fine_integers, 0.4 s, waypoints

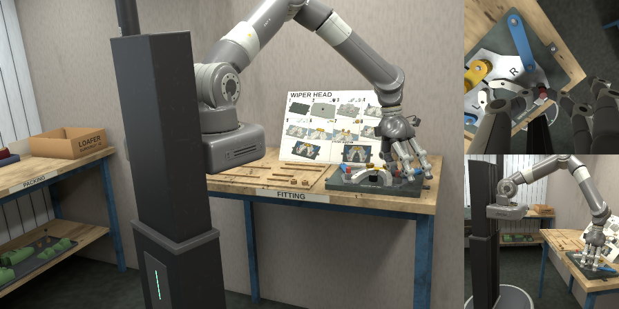R 605 -186 67, 0 -13 -99, -35 -93 12, 8, tips 0 -15 174, 30 95 176, 0 17 177, -30 95 176. Base. Camera -561 -864 523, 59 76 -27, 77 -63 -9
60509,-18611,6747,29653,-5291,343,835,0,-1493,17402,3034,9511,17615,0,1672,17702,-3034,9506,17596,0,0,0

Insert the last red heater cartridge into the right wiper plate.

60413,-18585,6440,29744,-5300,225,1608,0,-1944,17418,3034,9542,17622,0,2080,17772,-3034,9481,17606,-7,0,-6
